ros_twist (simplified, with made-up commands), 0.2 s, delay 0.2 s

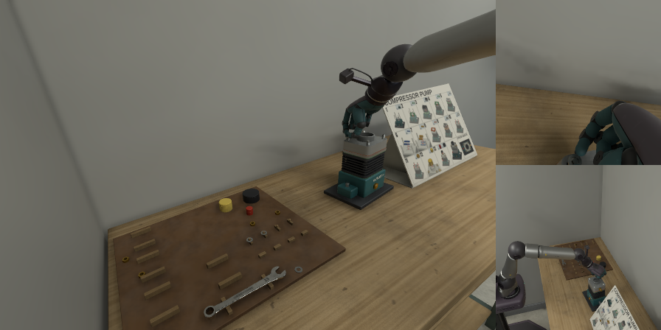R 645 -147 182, 10 16 -98, 87 -50 0, 3, tips 17 33 107, 19 58 109, 6 44 64, -10 42 57, -22 42 52. Base. Camera 183 429 417, 82 -42 -40, -48 -87 -9

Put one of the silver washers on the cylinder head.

twist: {linear: {x: 0.003, y: -0.002, z: -0.004}, angular: {x: 0.00, y: 0.00, z: 0.00}}
gripper: {position: 0.000}
thumb: {thumb_x: 0.000, thumb_y: 0.000, thumb_z: 0.000}
index: {index_x: 0.000, index_y: 0.000, index_z: 0.000}
middle: {middle_x: 0.000, middle_y: 0.000, middle_z: 0.000}
ring: {ring_x: 0.000, ring_y: 0.000, ring_z: 0.000}
little: {little_x: 0.000, little_y: 0.000, little_z: 0.000}
cmd_vel: {linear: {x: 0.000, y: 0.000}, angular: {z: 0.00}}
